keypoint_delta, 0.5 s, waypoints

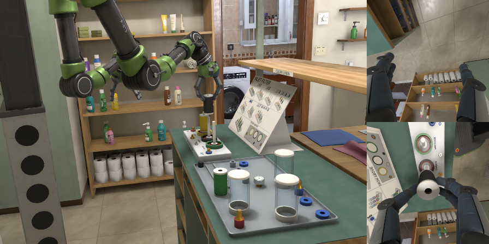R 92 261 1354, -4 100 0, -99 -4 -14, 32, tips 0 -26 145, 12 23 147, -12 24 146. L -311 295 1624, 10 98 16, -98 7 21, 126, tips 0 75 145, 12 -74 147, -12 -74 147. Base. Camera 1345, -1 26 97, 100 5 0

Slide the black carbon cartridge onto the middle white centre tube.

R498509498486500499515501503t500514496i500488497m500489497 L500500500500500500500500500
